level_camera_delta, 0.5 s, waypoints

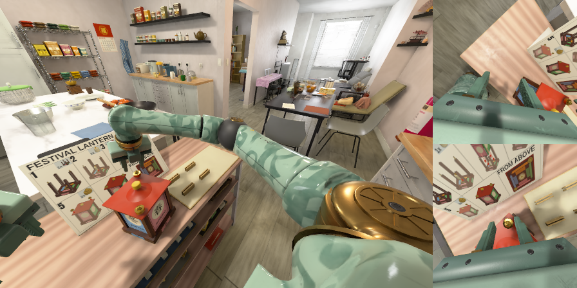R -299 348 395, -30 93 20, 77 11 63, 40. L -360 305 108, -30 95 12, 3 -11 99, 64. Base. Head -45 33. Camera 572, 0 54 84, 100 0 0

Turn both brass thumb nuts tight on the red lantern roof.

R500499500484536488500 L580510581498464477482 B500500500
